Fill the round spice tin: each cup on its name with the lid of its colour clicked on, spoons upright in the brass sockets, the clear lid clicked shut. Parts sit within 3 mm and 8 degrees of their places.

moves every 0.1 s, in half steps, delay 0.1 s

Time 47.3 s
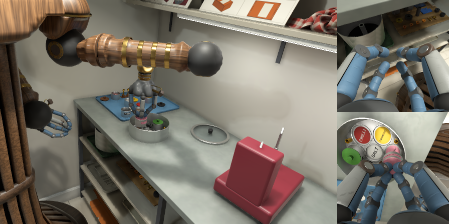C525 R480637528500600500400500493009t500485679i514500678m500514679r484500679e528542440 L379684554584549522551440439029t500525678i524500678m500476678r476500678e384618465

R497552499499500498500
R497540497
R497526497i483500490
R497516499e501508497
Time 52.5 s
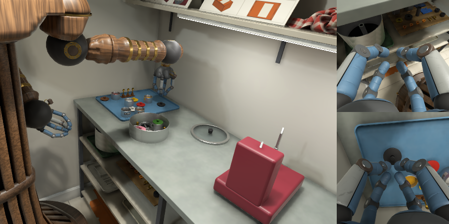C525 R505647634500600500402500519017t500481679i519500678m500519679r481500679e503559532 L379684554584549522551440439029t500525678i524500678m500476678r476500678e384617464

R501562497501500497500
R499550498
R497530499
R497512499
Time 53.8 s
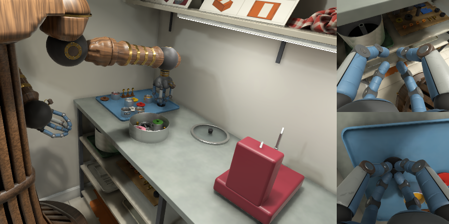C525 R505661634501600500402501519012t500485680i518500680m500517680r486500680e502566533 L379684554584549522551440439029t500525678i524500678m500476678r476500678e384617464

Rt500509495i486500494m500488493r510500493
Rt500513494i480500490m499482490r515500490
Rt500511494
R497500499t500512493i480499489m500481489r517500489
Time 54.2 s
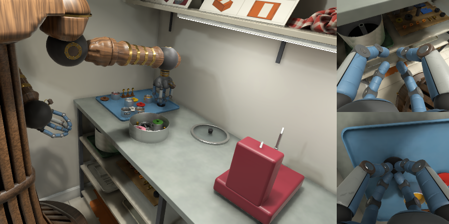C525 R505661634501600500402501519009t500487679i517501679m500516679r488500679e501566533 L379684554584549522551440439029t500525678i524500678m500476678r476500678e384618464

hold
Ri481499490m501481489
Ri481499489r516500490
R497496499
R497482499
R497462499
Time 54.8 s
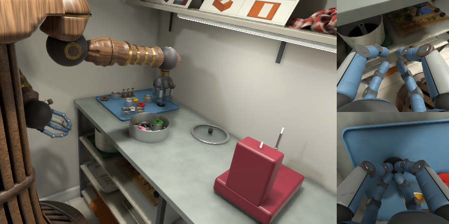C525 R505661634501600500402501519009t500487679i517501679m500516679r488500678e501566533 L379684554584549522551440439029t500525678i524500678m500476678r476500678e384618464

R497442497
R496430495e509464494
R486436486e514462486
R470450473e519472482
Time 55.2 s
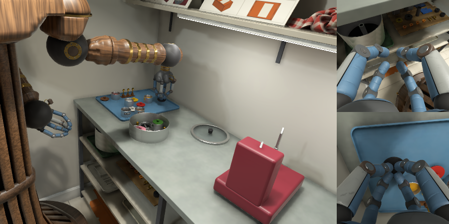C525 R505650634501600500402501519009t500487679i517501679m500516679r488500678e504560531 L379684554584549522551440439029t500525678i524500678m500476678r476500678e384617464

R453466456e526480468
R440476442e532484455
R432486430e531490458
R426494428499500503500e527494459
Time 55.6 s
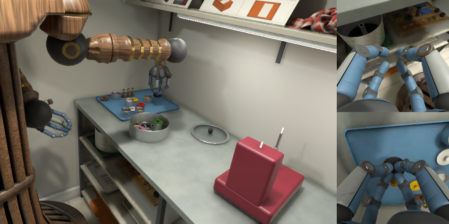C525 R496642625501600501402501519009t500487679i517501679m500516679r488500678e511554523 L379684554584549522551440439029t500525678i524500678m500476678r476500678e384617464

R424498427e523498461
R425496429e519496467
R425500429e515498473
R426500428e515498473
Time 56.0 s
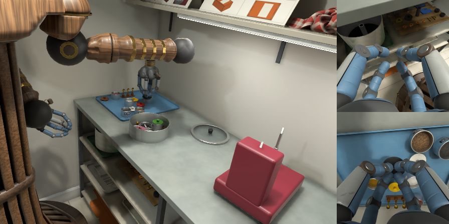C525 R480641609501600501402501519009t500487679i517501679m500516679r488500678e517551513 L379684554584549522551440439029t500525678i524500678m500476678r476500678e384617464

R426500428e512500476 Le500498500
R426502428e511504478
R431500435t501511494m502481489e504500490
R439504443e503508492
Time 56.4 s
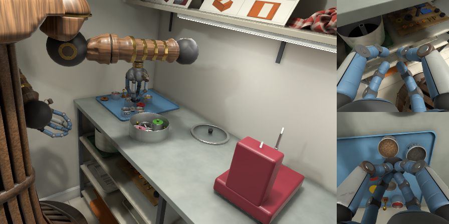C525 R464641593501600501402501519009t500487679i517501679m500516679r488500678e520550507 L379683554584549522551440439029t500525678i524500678m500476678r476500678e384618464

R456504459e502508495
R470508473e500506500
R484504487
hold
